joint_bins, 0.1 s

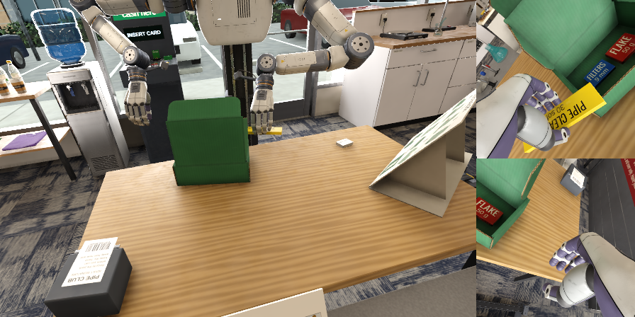R joints 66 93 -113 136 16 -44 77, 324 -349 175, -9 0 -100, 100 0 -9, 29, tips 15 25 124, 21 69 125, 4 69 126, -12 69 121, -27 71 109. L joints 38 39 -89 126 3 -80 78, 364 65 128, 0 0 -100, -97 23 0, 35, tips 15 -20 124, 21 -71 126, 4 -71 125, -12 -70 121, -27 -68 109. Torso joints 865. Base. Camera 1212 26 528, -85 -4 -53, -1 100 -7

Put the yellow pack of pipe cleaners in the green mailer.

128 128 128 129 129 127 127 77 128 128 128 128 128 128 128 128 128 128 128 128 128 128 128 128 112 129 120 127 119 132 55 128 128 128 128 128 128 128 128 128 128 128 128 128 128 128 127 128 128 128
